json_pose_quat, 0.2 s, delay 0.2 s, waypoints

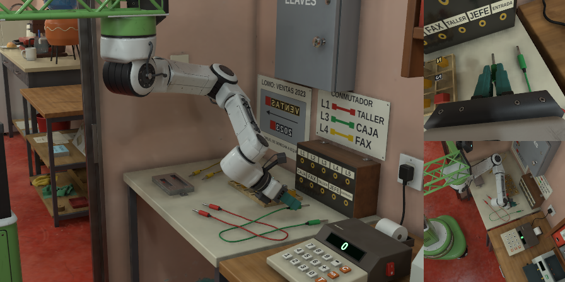R 736 -203 45, 77 -20 -61, -25 -97 0, 13. Base. Camera -307 -1335 664, 54 80 -27, 83 -56 0
{"arm": {"position": [0.736, -0.203, 0.045], "rotation": [0.057, 0.890, -0.114, 0.437], "gripper": 0.013}, "base": [0.000, 0.000, 0.000]}

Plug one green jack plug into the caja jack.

{"arm": {"position": [0.760, -0.142, 0.094], "rotation": [0.055, 0.890, -0.115, 0.439], "gripper": 0.000}}
